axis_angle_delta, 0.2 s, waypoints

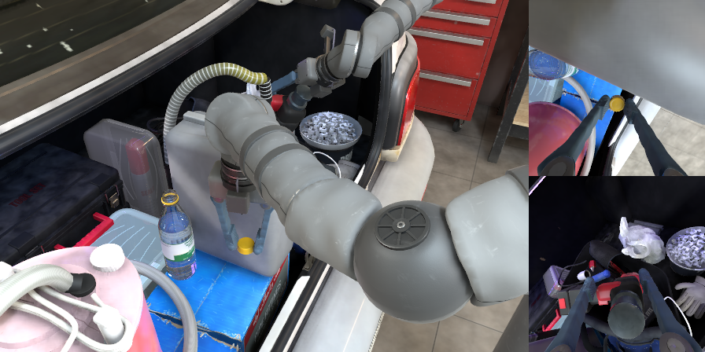R 579 -391 398, 62 -45 -65, -76 -55 -34, 86. L 581 42 338, 1 -6 -100, -100 0 -1, 30. Camera 440 584 922, 15 -77 -62, -98 -19 0

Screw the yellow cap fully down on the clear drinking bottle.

right position: 2.8 -2.6 -5.8; rotation: 0.34 -0.23 0.91 1.3; gripper: 7.0
left position: 1.6 -0.3 12.0; rotation: -0.28 -0.15 0.95 18.1; gripper: 1.9
